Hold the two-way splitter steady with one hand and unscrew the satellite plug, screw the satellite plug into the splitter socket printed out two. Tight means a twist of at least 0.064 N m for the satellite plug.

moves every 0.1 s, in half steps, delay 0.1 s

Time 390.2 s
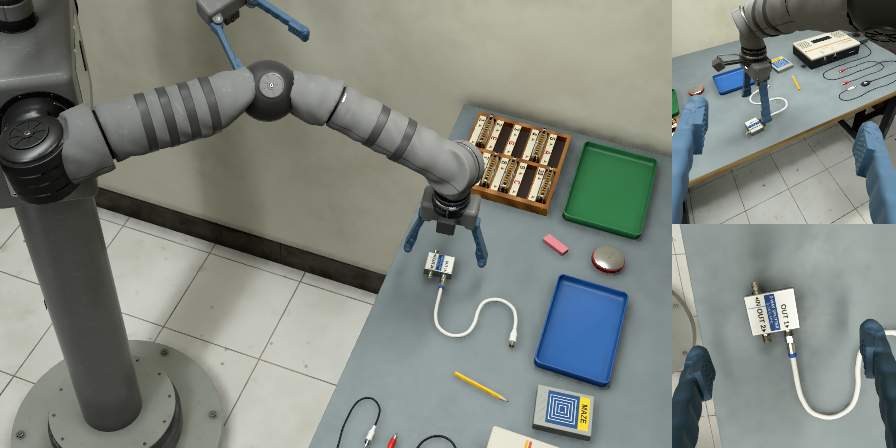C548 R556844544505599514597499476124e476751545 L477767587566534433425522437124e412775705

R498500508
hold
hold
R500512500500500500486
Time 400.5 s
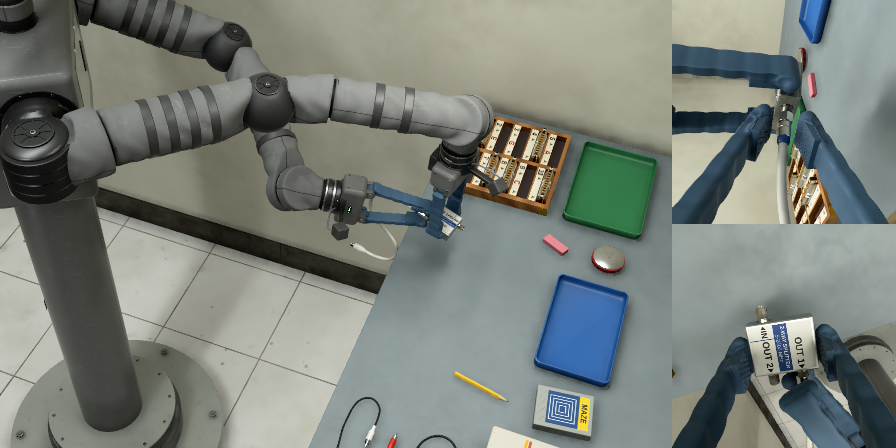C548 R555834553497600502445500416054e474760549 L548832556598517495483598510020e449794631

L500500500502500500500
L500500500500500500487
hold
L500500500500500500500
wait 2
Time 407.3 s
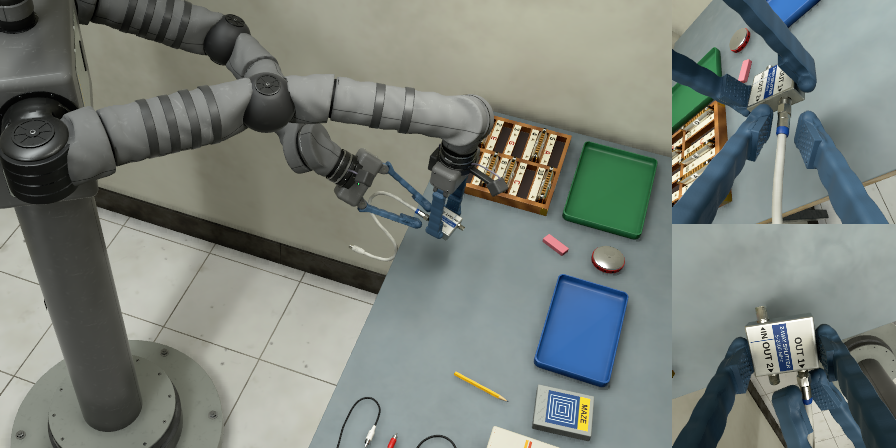C548 R555834553497600502445500416054e474760549 L547834557587548488453576456021e448795637

L510492496581518447500
L504494496553512463486
L500498500528506480500
hold
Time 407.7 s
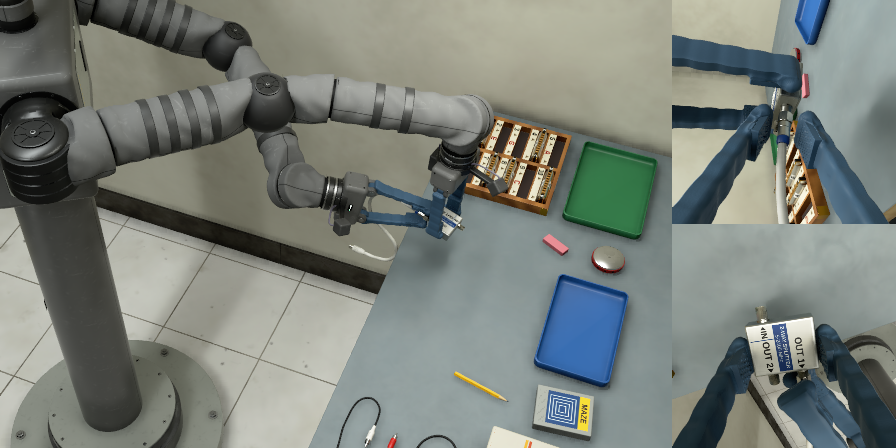C548 R555834553497600502445500416054e474760549 L548832556598519495481598506021e449794631

L500500500
hold
hold
L500502500494498504500
L500502500482496514504
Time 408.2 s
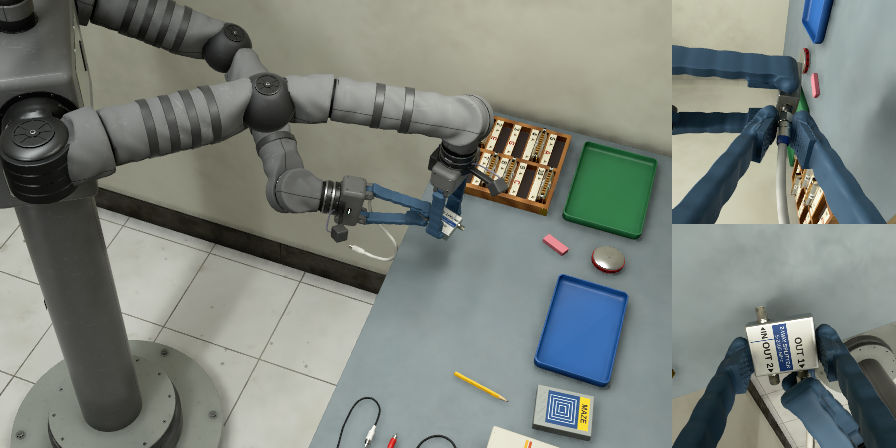C548 R555834553497600502445500416054e474760549 L548832556599516495485598511010e449794630

L500504500462492527500
L498506500441486539500
L498508500425482547500
L498508498417480553500
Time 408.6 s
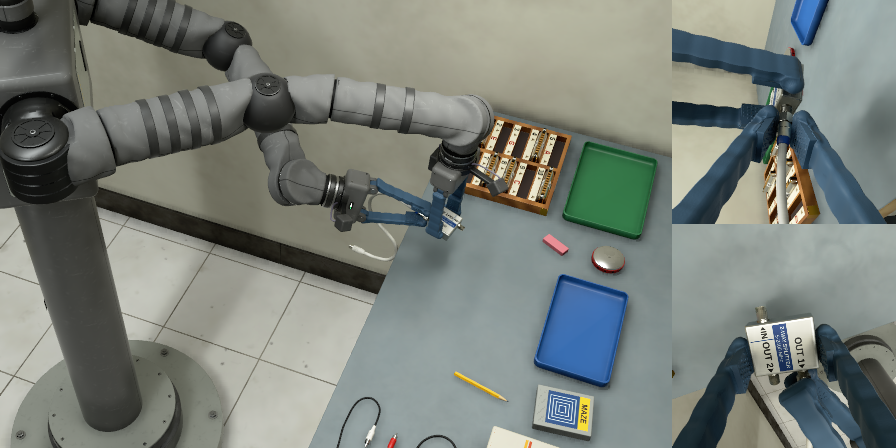C548 R555834553496600502445500416054e474760549 L548832556596528495472596492011e449794632

L498508498413480555500
L496506496413480555500
L496506496413480555500
L496504494413480553500
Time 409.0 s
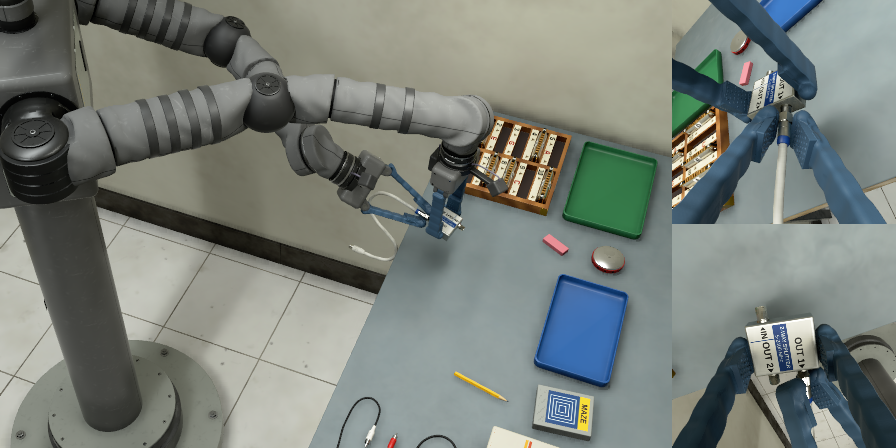C548 R555834553497600503445500416054e474760549 L548834556583554485448565445011e449795636

L496504494413480555500
R498498500 L494502494413480555500e488520522
L494500492413480555500e486526516
L494498492415480555500
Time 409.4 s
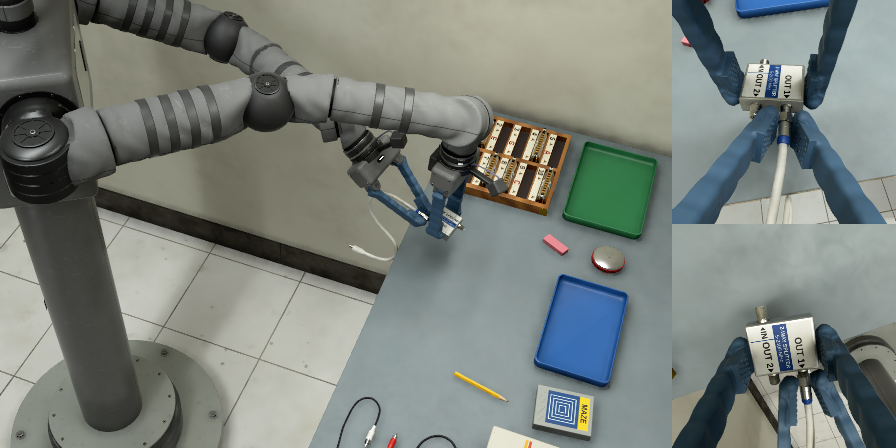C548 R555834553497600503445501416054e474760550 L547834555565565461443508418011e447796641

L496498492415478555500
L496496492415478555500
L496496494415478557500
L496494494415480557500
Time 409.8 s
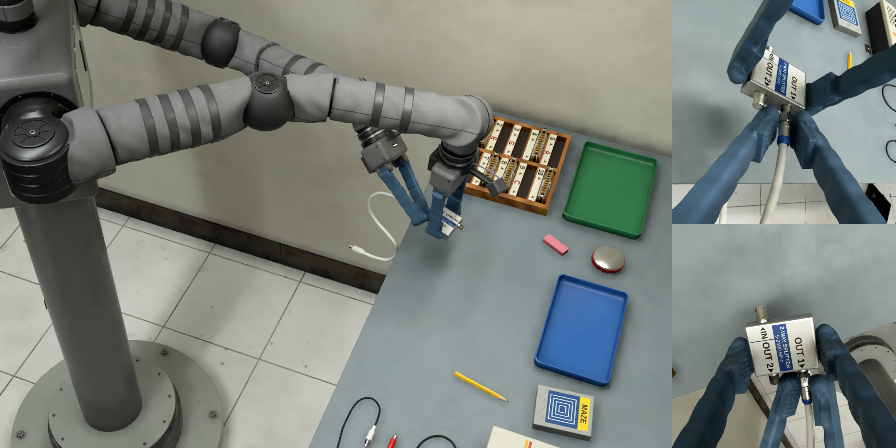C548 R555834553497600503445501416054e474760550 L546834554550558436460449423011e444801642

L496494494415480557500
L498492494413480555500
L498492496421482553500
L500494498437486543500
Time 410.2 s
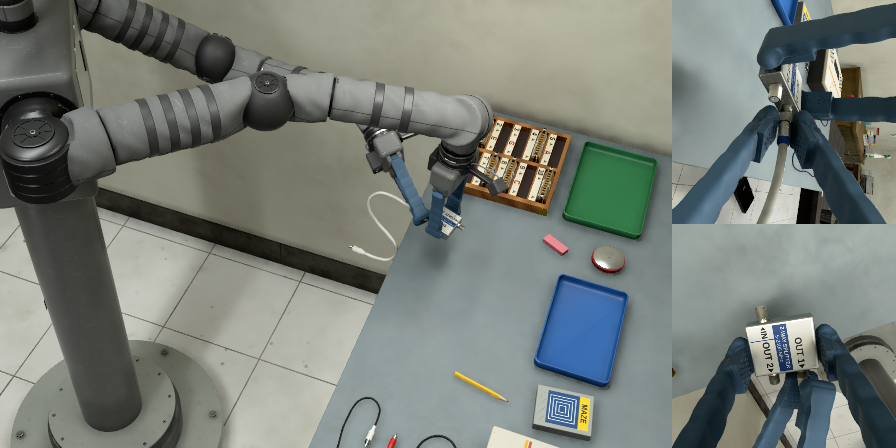C548 R555834553497600502445500416054e474760550 L546833553542535416493409459011e440809638

L500496498458490529500
L500498498478494514500
hold
hold
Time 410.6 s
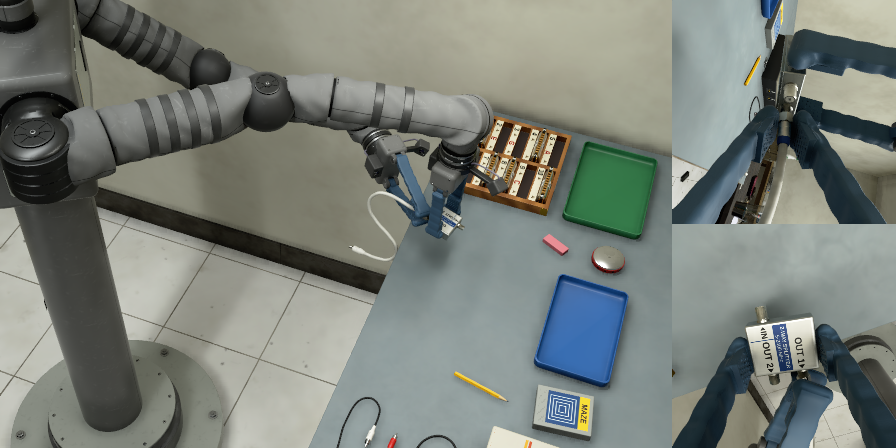C548 R555834553497600502445500416054e474760550 L546832553543516411514402489011e437814633

hold
L498500500500500500510
hold
hold
hold
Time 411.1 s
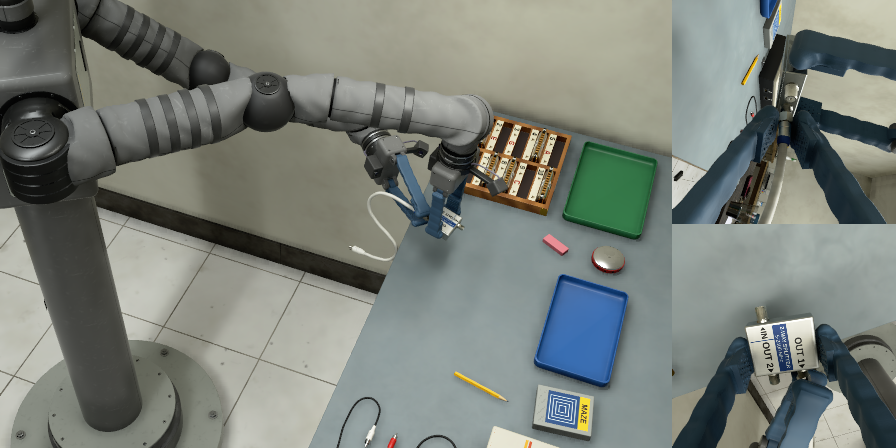C548 R555834553497600502445500416054e474760550 L545832553544516411515402490018e437814633

L500502500508502496500
L500502500524506484500
L498504502547510467500
L494506506573516451500
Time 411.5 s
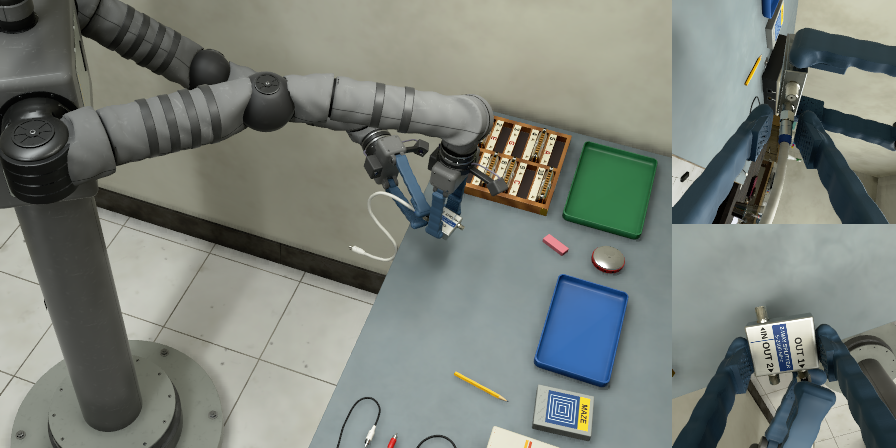C548 R555834553497600502445500416054e474760550 L545832553543518412512402485021e437814634

L492508510595520438500
L496506510605522430500
L500506510609524428500
L504506510611524430500
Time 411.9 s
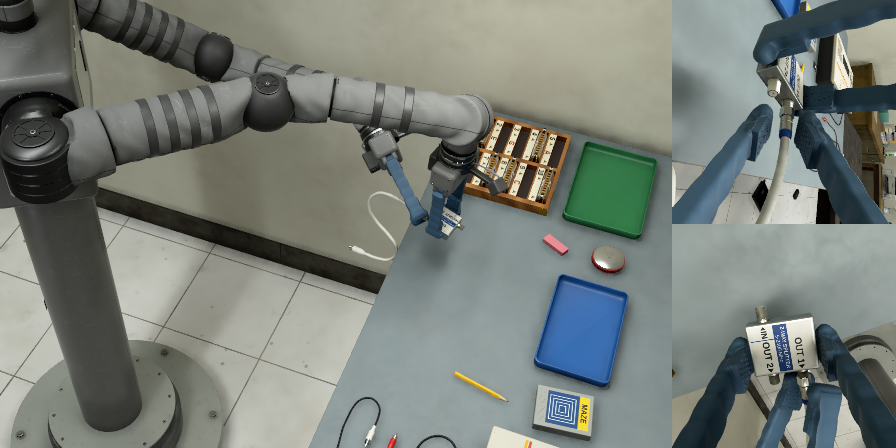C548 R555834553497600502445500416054e474760550 L544833554545545423477423441021e441808642

L506502510611524430500
L506502510611522430500
L506498510609522428500
L508496510609522428500
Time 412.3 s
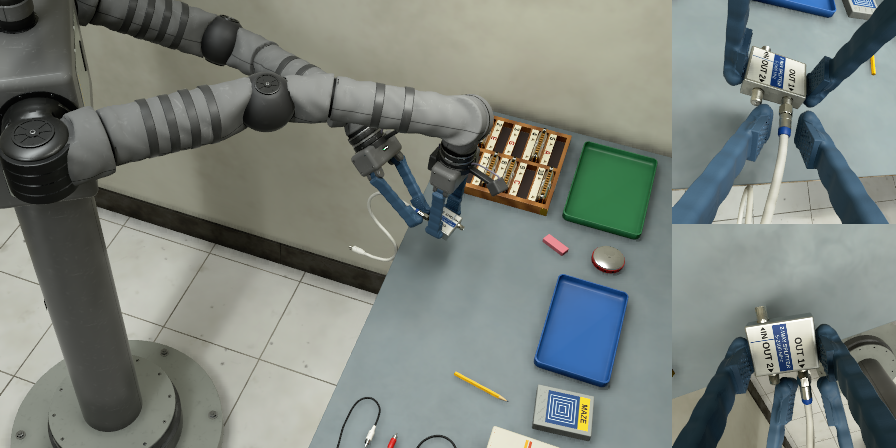C548 R555834553497600502445500416054e474760549 L545834555560564453446489416021e445799643

L508494508609522428500
L508492506609522428500
L508492504609522428500
L512490498609522428500
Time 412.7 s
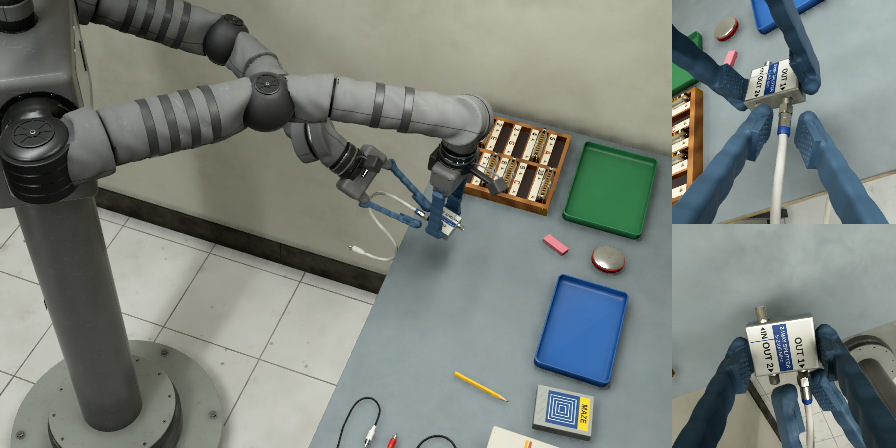C548 R555834553497600502445500416054e474760550 L546834557583553483448562442021e448796638

L512492496601520434500
L510492494581518447500
L504494496555512463486
L502496500530506480500
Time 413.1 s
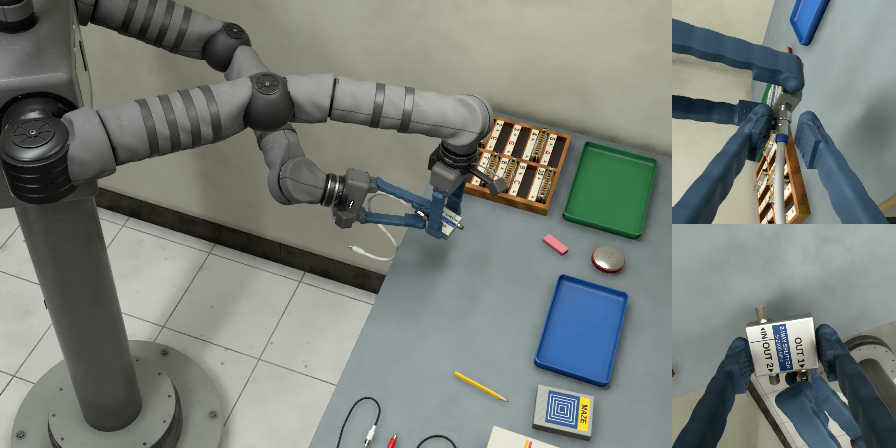C548 R555834553497600502445500416054e474760550 L548833556597523495477597497021e448795631

hold
hold
hold
hold
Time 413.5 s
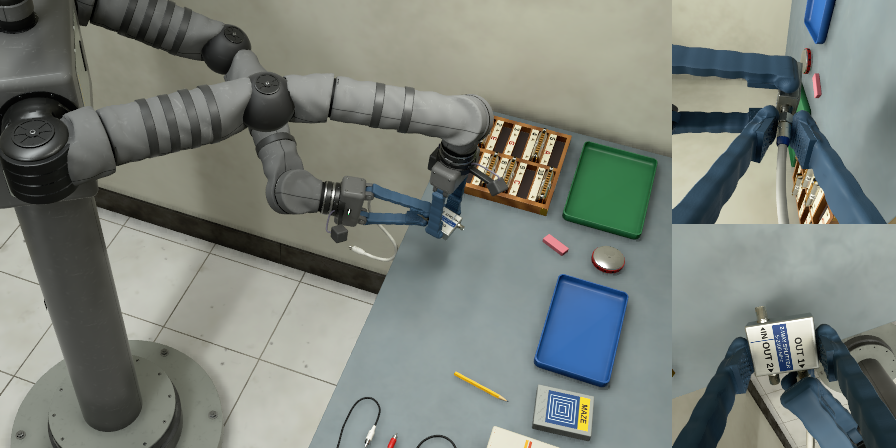C548 R555834553497600502445500416054e474760550 L548832556599514495486599510011e449795630

L500502500494498504500
L500504500480496514504
L498504500462492525500
L498506500441488539500
L498508500425484549500
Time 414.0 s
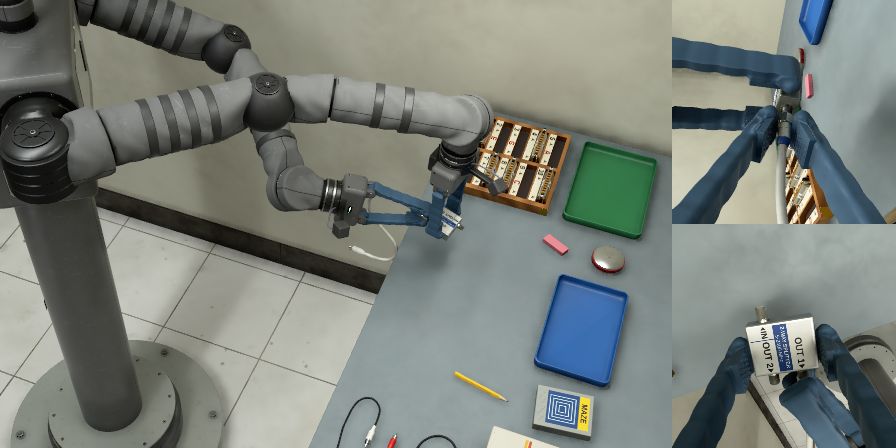C548 R555834553496600502445500416054e474760549 L548832556598521495479598500011e448795631

L498508498417482553500
L496508498413482555500
L496506496413482555500
L496506496413482555500
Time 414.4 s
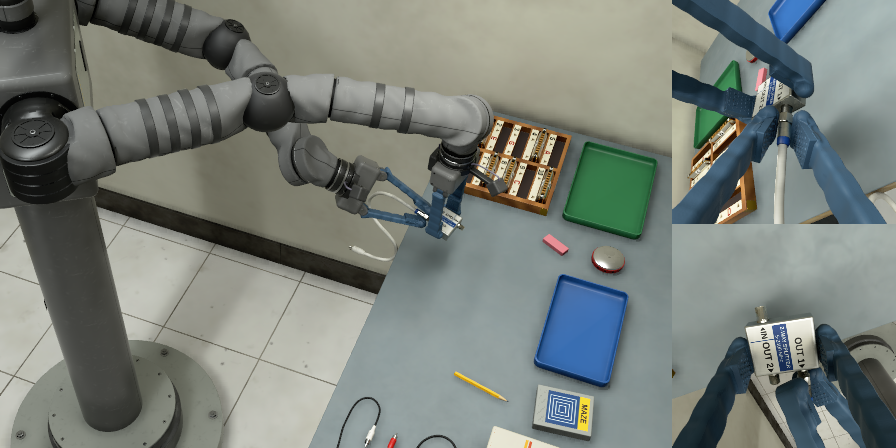C548 R555834553497600502445500416054e474760550 L548834556588547489453576455011e448796635

L496504494413480555500
L494504494413480555500
L494502494413480555500
L494500494413480555500
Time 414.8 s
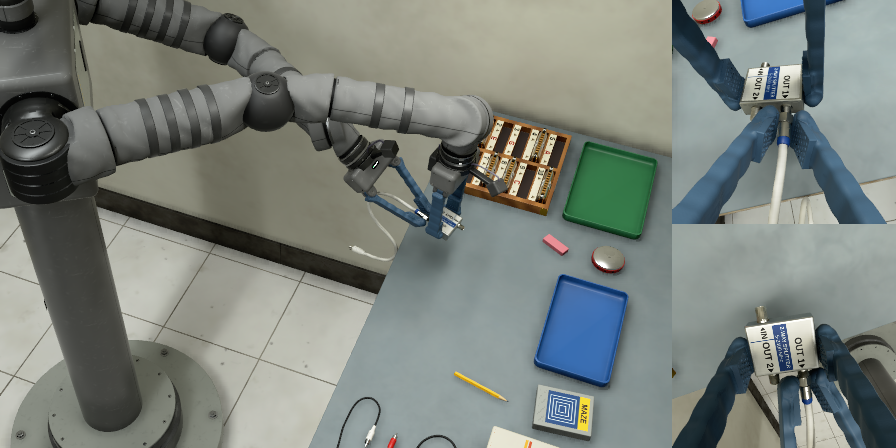C548 R555834553497600503445501416054e474760550 L547834555570563468443524422011e447796640

L496498492415480555500
L496498492415480555500
L496496492413482555500
L496496494413482557500
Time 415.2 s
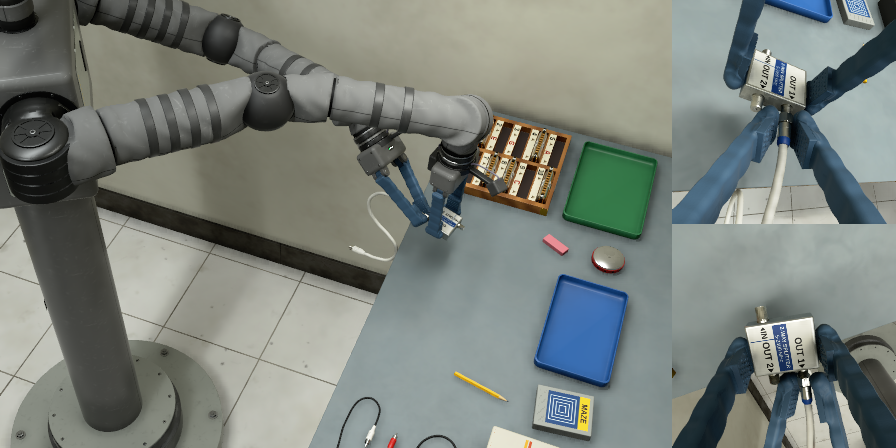C548 R555834553497600503445500416054e474760550 L546834554554561442454463419011e445799643

L496494496413480557500
L496492496415480557500
L496492496415480557500
L498492496421482553500
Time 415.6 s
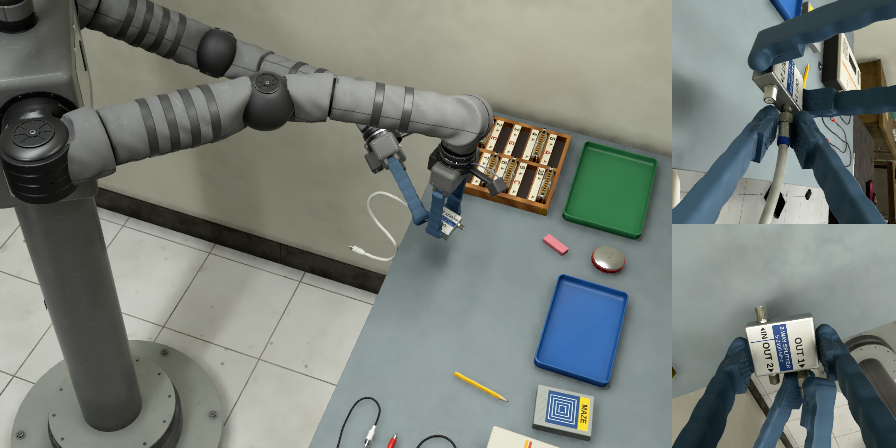C548 R555834553497600503445500416054e474759550 L546833553544541420483416448011e441807640

L498494498437486541500
L498496498458490529500
L498498500478496514500
hold
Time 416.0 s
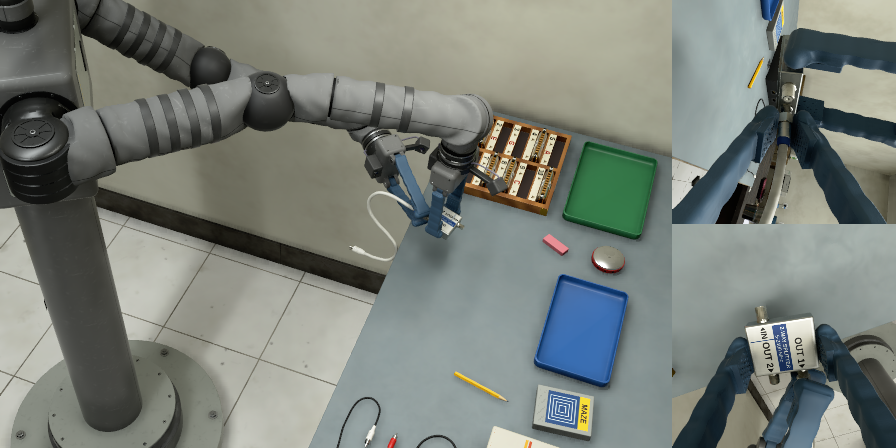C548 R555834553497600502445500416054e474760550 L546832553544517412511402486011e437814635

hold
hold
L498500500502500500510
hold
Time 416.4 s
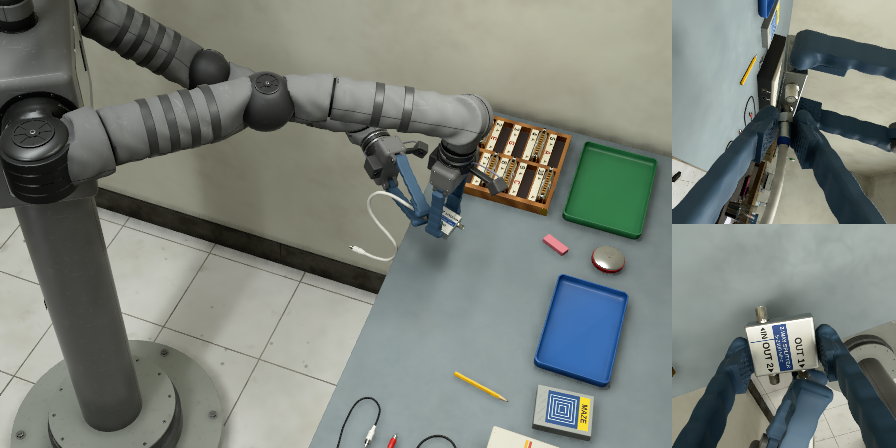C548 R555834553497600502445500416054e474760550 L546832553544515411514401491011e437814634

hold
hold
hold
L500500498
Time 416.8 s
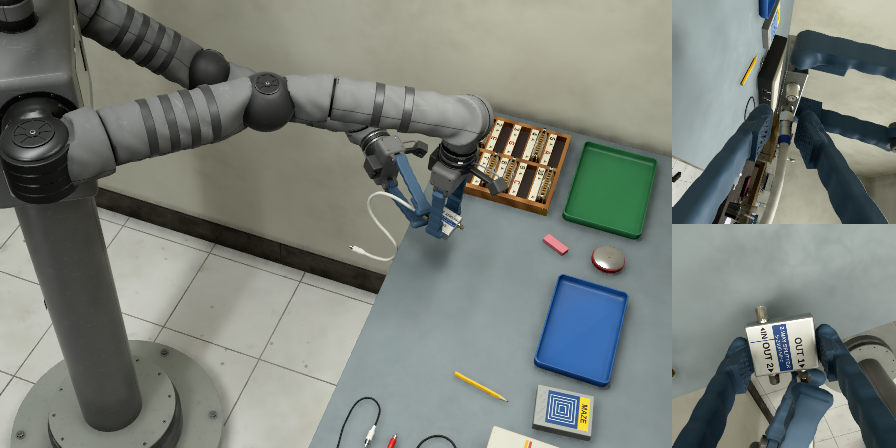C548 R555833553497600502445500416054e474760550 L545832553544515411514401491021e437814634

L500500498502502498500
L500502498516504490500
L498502500534508477500
L496504502563514459500
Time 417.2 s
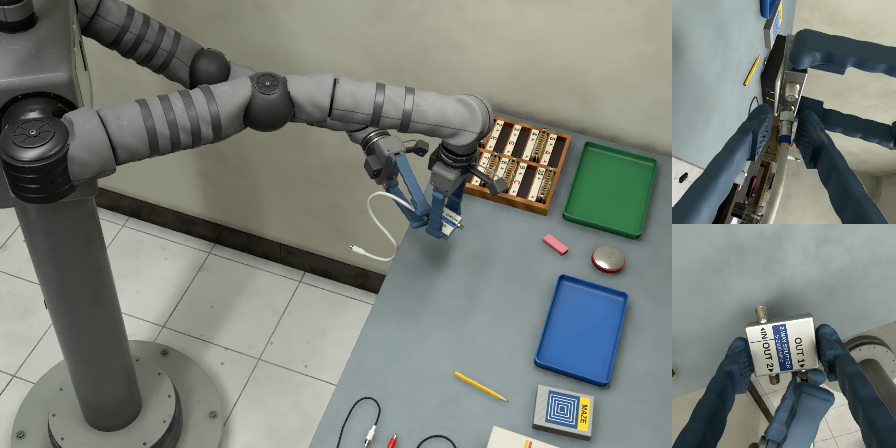C548 R555834553497600502445500416054e474760550 L545832553543518412511402486021e437814634

L492506508587518445500
L494506510603522434500
L496508510609522430500
L502506508609524430500
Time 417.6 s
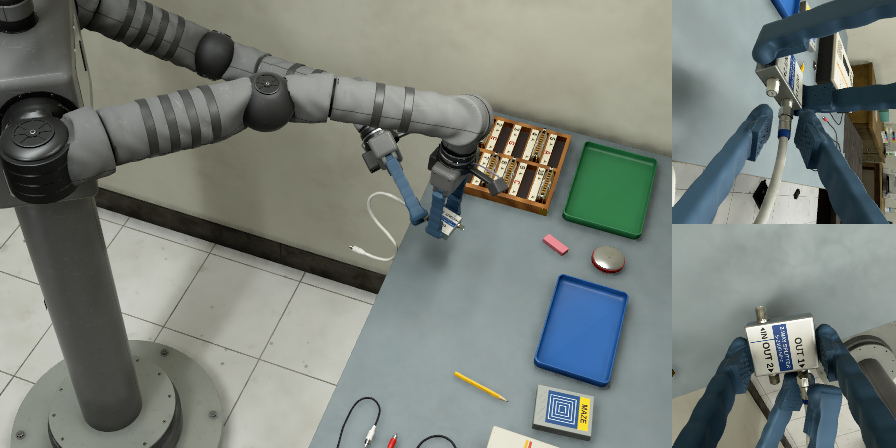C548 R555834553497600502445500416054e474760549 L544833554545545423477423441021e440808642

L504504508609524430500
L506502512609522430500
L506502510611522428500
L508498510611522428500
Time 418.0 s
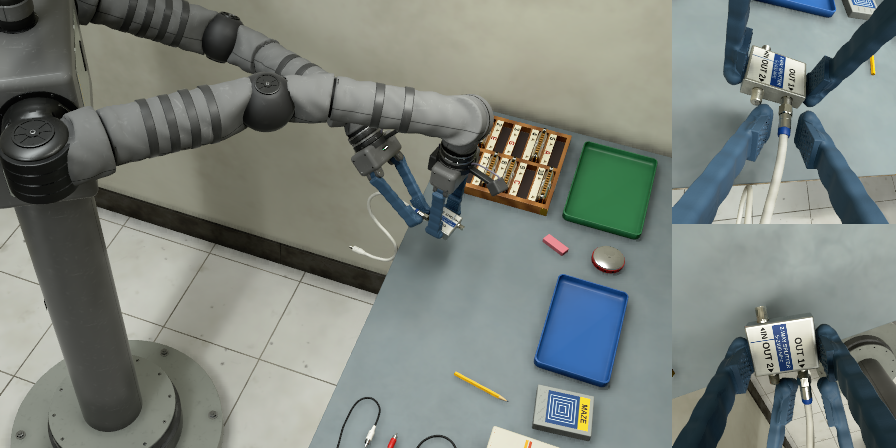C548 R555834553497600502445500416054e474760549 L545834555561564453446489416021e445799645

L508494508611522428500
L508492508609522428500
L508492506609522428500
L510492502609522428500
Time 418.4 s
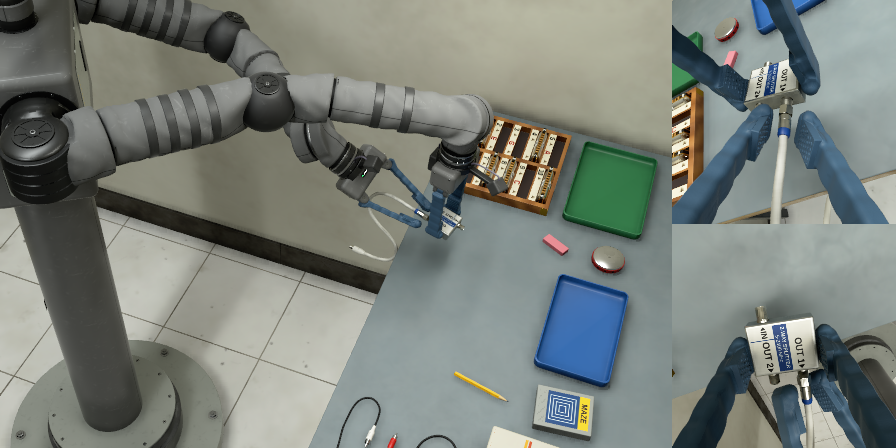C548 R555834553497600502445500416054e474760550 L546834557583553483448562442021e448795640

L514490496607522430500
L510492494591520441500
L506494496569514455486
L502496500542508471500
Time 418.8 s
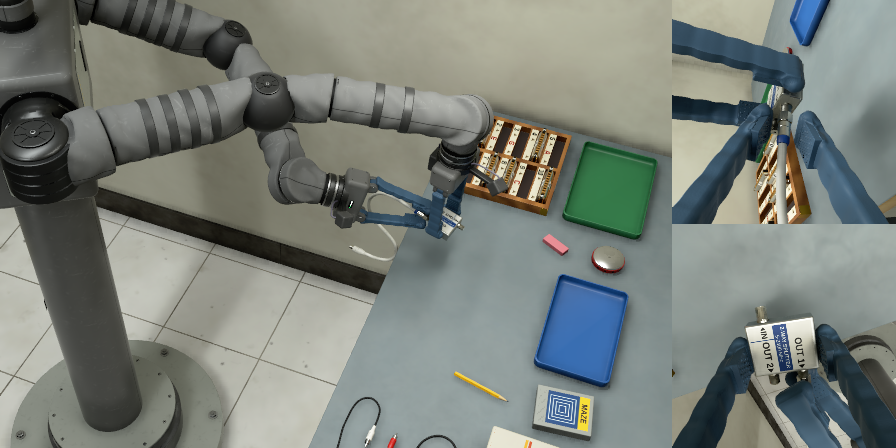C548 R555834553497600502445500416054e474760550 L548833556597523495477597497021e449794632

hold
L500498500506502496500
L500500500
hold
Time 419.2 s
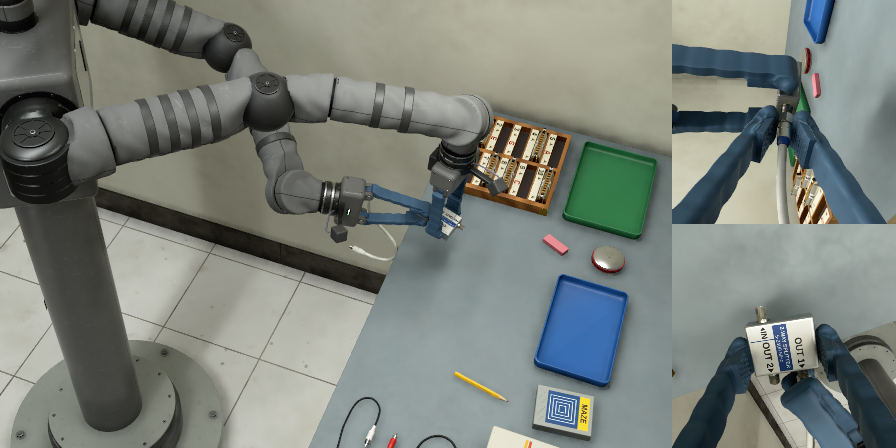C548 R555834553497600502445500416054e474760550 L548832556599515495486598510011e449794630

L500500500498500502500
L500502500488498508500
L500504500472494518504
L500506500451490533500
L498506500433486545500
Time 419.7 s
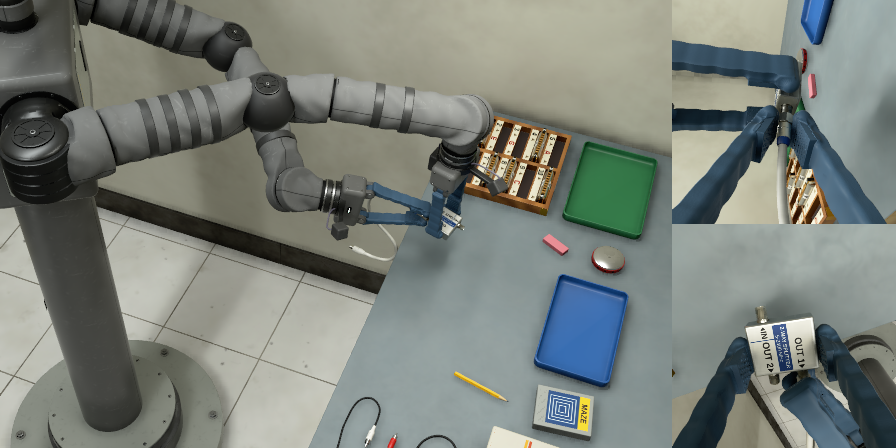C548 R555834553496600502445500416054e474760549 L548832556598519495482598504011e449794631

L498508500419482551500
L496508498415480555500
L496508496413480555500
L496506496413482555500
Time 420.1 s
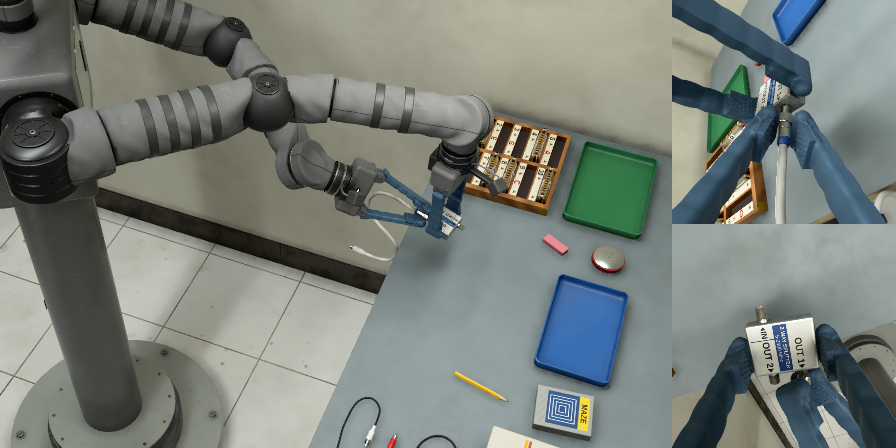C548 R555834553497600502445500416054e474760549 L548833556589544490456581461011e449794635

L496504494413482555500
L496502494413480555500
L496502494413480555500e488518524
L494500492413480555500e486524520
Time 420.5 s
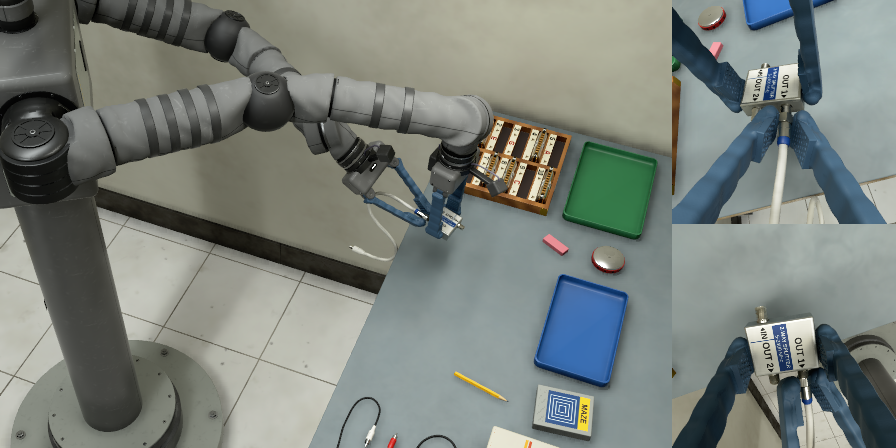C548 R555834553497600503445500416054e474760550 L547834555573562471442532425011e448794640

L494500494413480555500
L496498494415480555500
L496496492415480555500
L496496494415480555500
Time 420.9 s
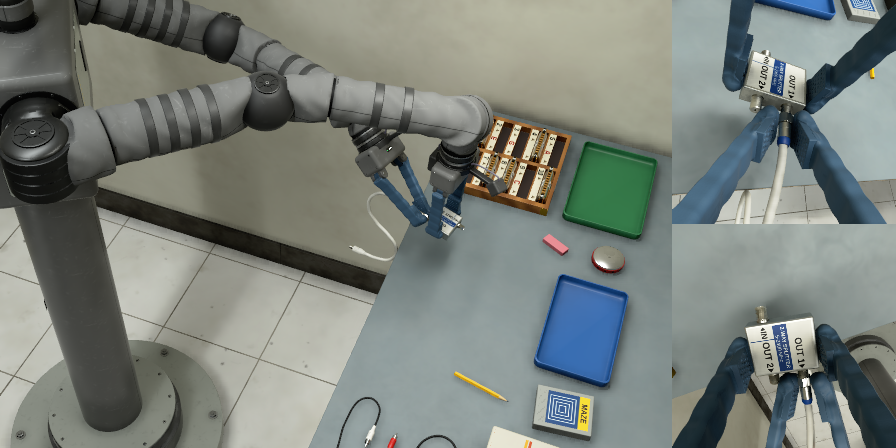C548 R555834553497600503445501416054e474759550 L546834554555562445451470418011e446798643

L496494494413480557500
L496494494413480557500
L496492494413480557500
L498492496417482555500
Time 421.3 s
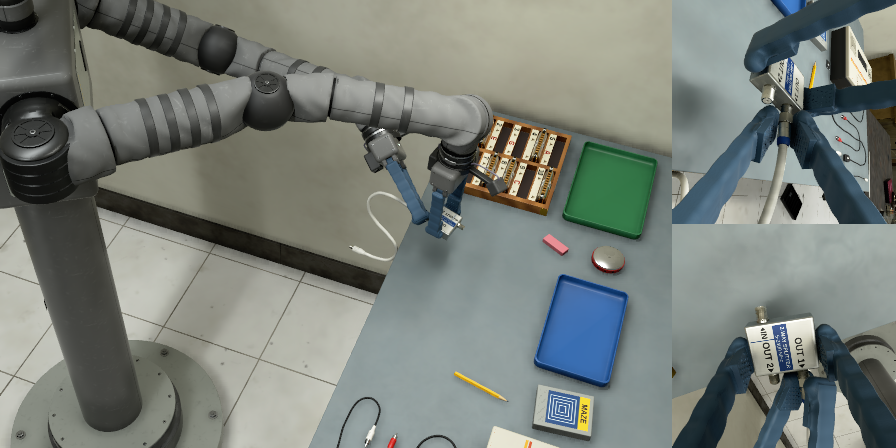C548 R555834553497600503445500416054e474759550 L546833553544544422479420443011e442806641

L498492498429484547500
L498494498447488537500
L498496498468492523500
hold
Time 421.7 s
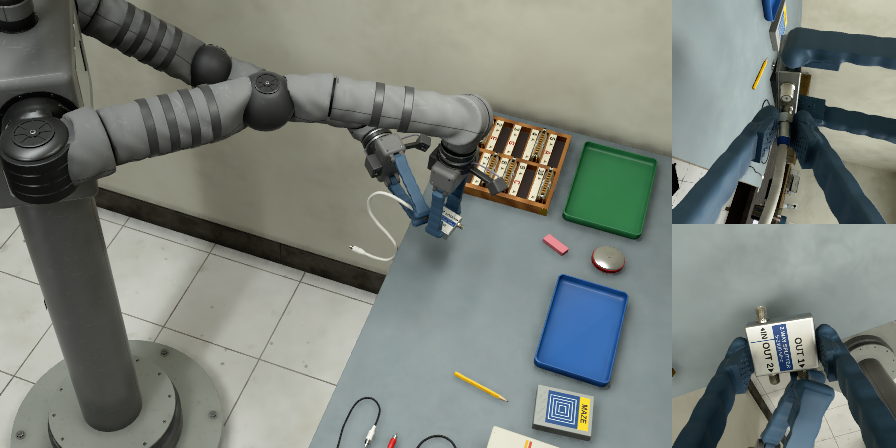C548 R555834553497600502445500416054e474760550 L545832553543519412510402484011e438813635

hold
hold
L498500500502502500510
hold
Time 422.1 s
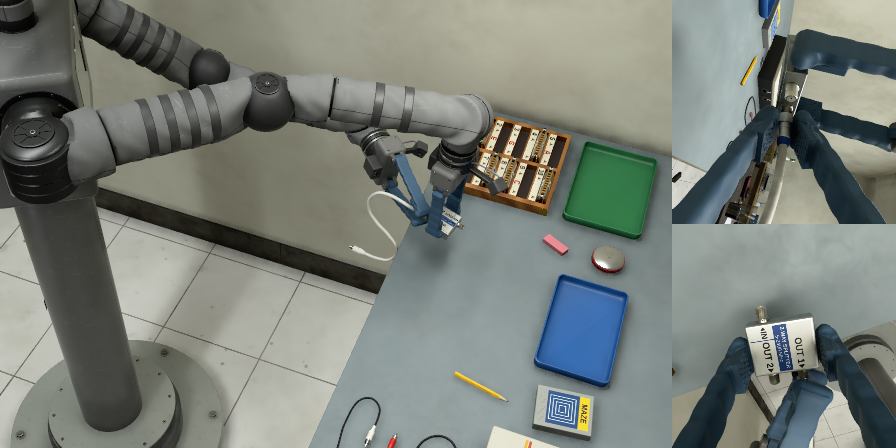C548 R555833553496600502445500416054e474760550 L545832553544515412514402491011e437814634

hold
hold
hold
hold
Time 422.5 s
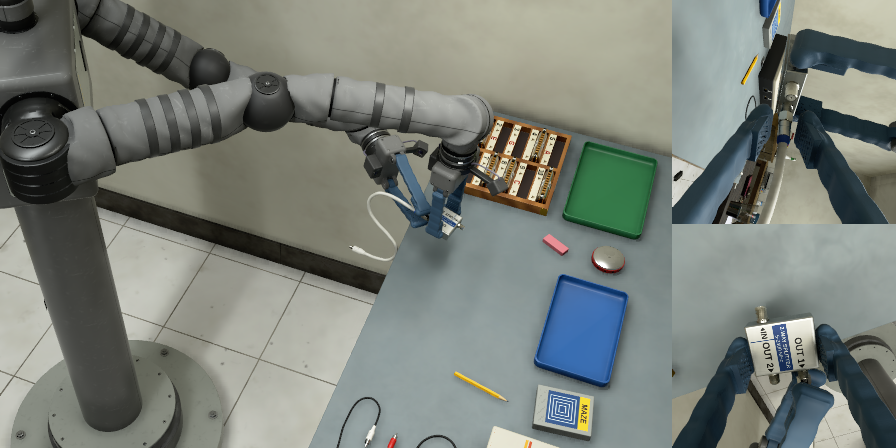C548 R555833553497600502445500416054e474760549 L545832553544515411515402490021e437814634

L500502498506502494500
L500504500522504482500
L498506500545508465500
L494506506575514449500
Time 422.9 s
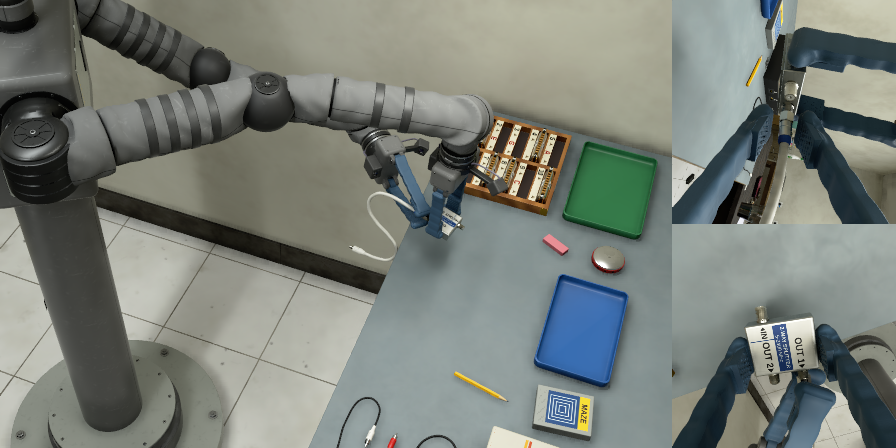C548 R555834553497600502445500416054e474760550 L545832553543519412508402483021e437814635

L492506510595518438500
L496506510607522432500
L498508508609522430500
L504506508611522428500
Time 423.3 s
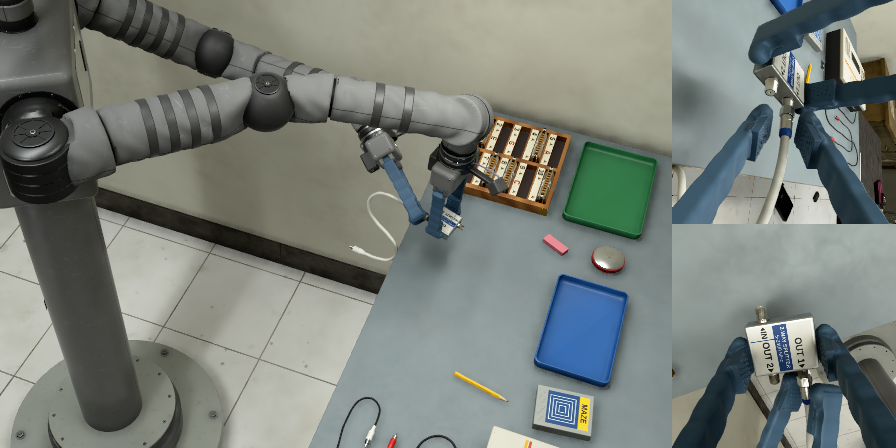C548 R555834553497600502445500416054e474760549 L544834554547548426471429436021e440808643

L506504510611522428500
L506500510611520428500
L506498510609520430500
L506496510609520428500
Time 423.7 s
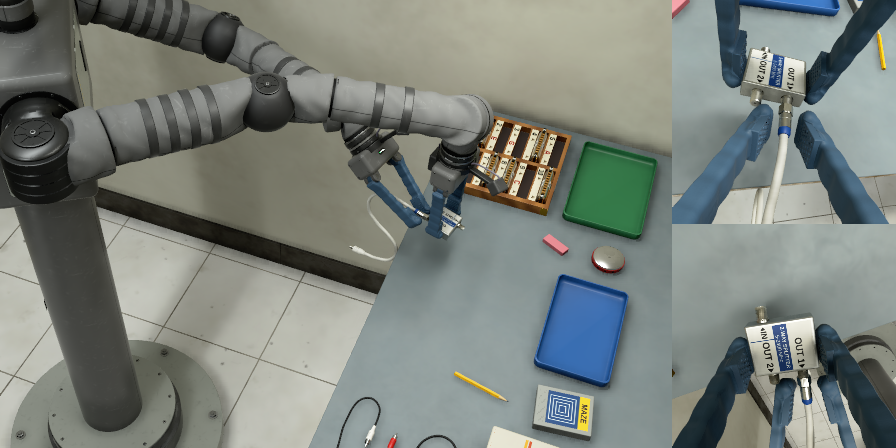C548 R555834553497600502445500416054e474760549 L545835555564563457445499417021e445799645

L508494510609520428500
L508494506611520428500
L510490502611520428500
L512490500611520428500
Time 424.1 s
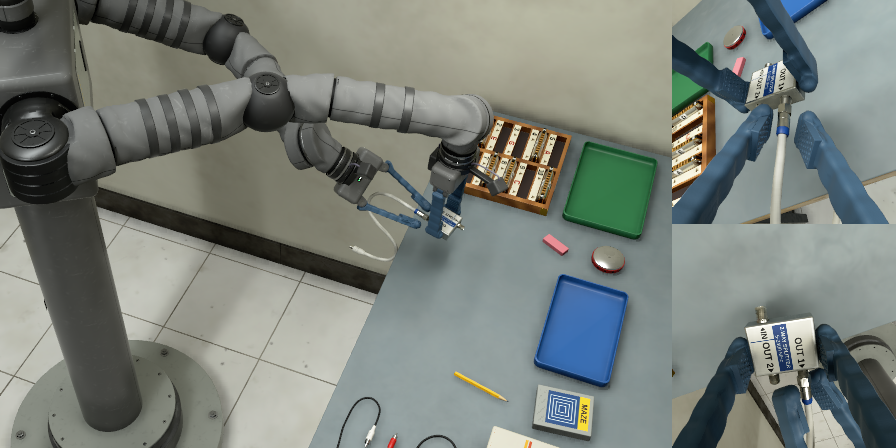C548 R555834553497600502445500416054e474760550 L546834557586549485451570448021e448796639

L512490498601518432500
L510492496581516447500
L504494496555510463486
hold
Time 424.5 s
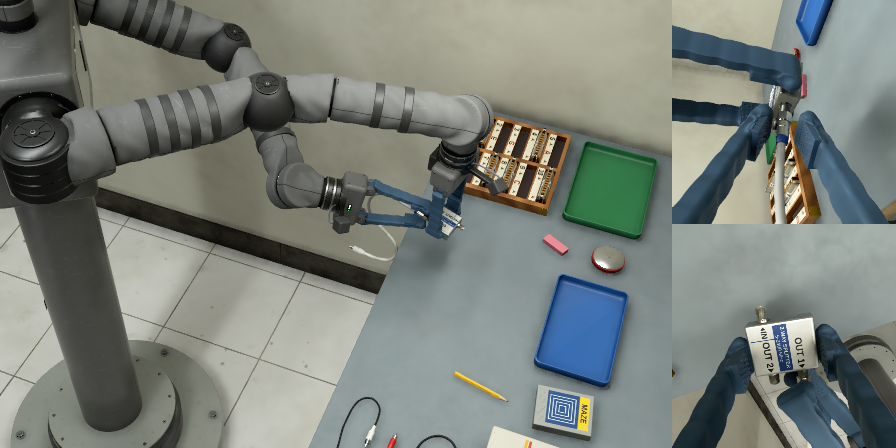C548 R555834553497600502445500416054e474760550 L548832556598519495481598501021e448795632

L500500498510502492500
L500500500
hold
hold
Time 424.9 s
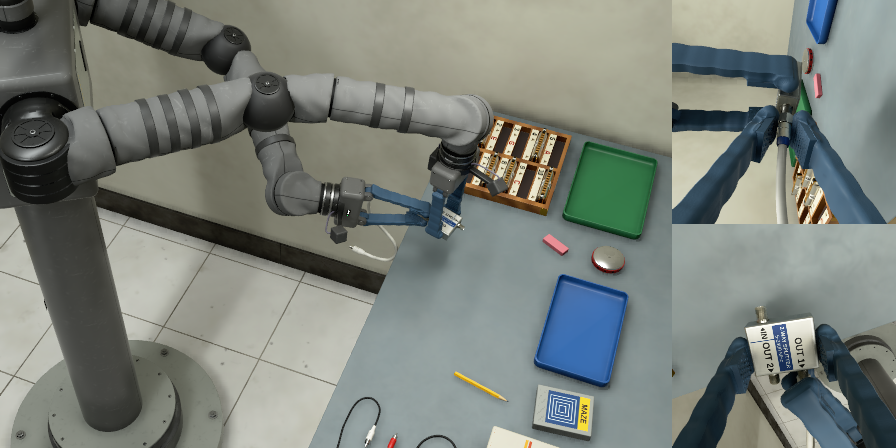C548 R555834553497600502445500416054e474760550 L548832556599513495487599509011e448796630

L500502500494500504500
L500502500482496514500
L500504500462492527504
L498506500441488539500
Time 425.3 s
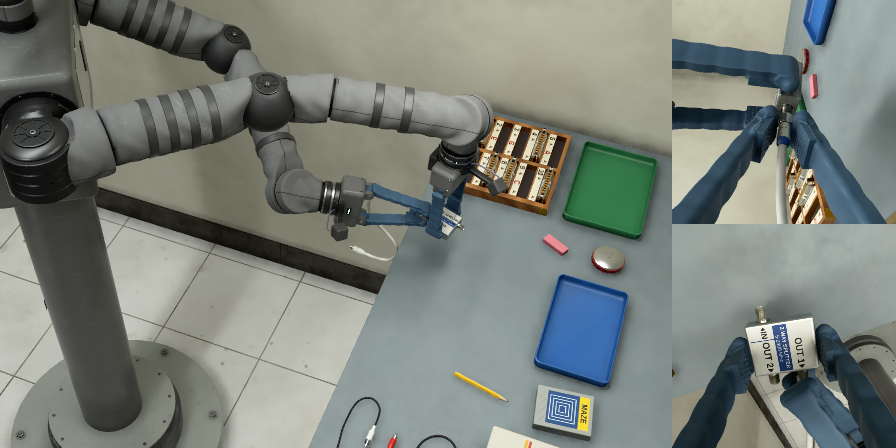C548 R555834553496600502445500416054e474760550 L548832556598517495483598503011e448795630

L498508500425486547500
L496508500415484553500
L496508498413484555500
L496506496413482555500
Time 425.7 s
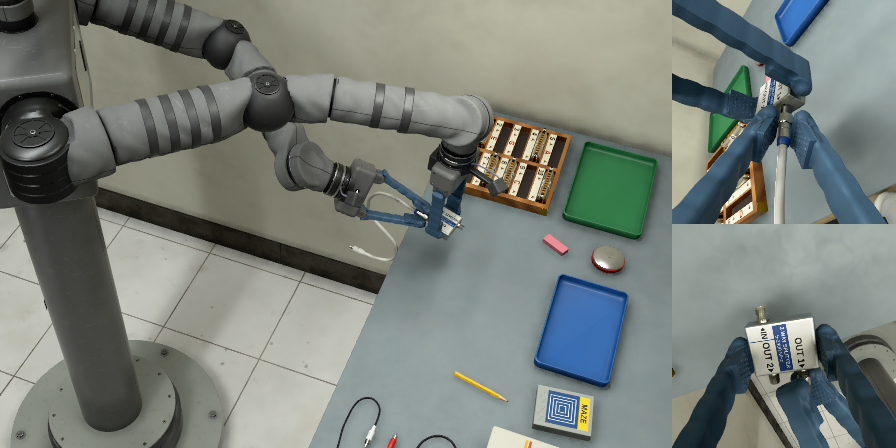C548 R555834553497600502445500416054e474760550 L548834556590542490457581460011e448796634

L496506494413482555500
L496504494413482555500
L494504494413482555500
L494502494413482555500
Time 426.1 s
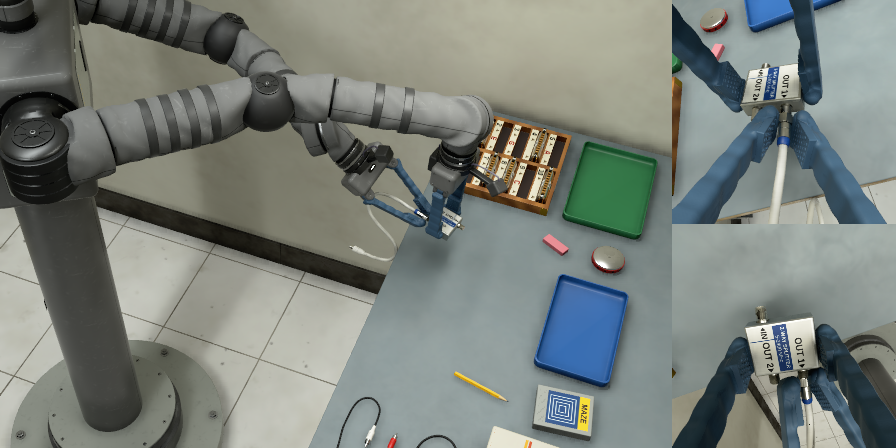C548 R555834553497600503445501416054e474760550 L547834555574561471443532424011e448796639

L494500494413482555500
L496498492413482555500
L496498492413482555500
L496496494413482555500
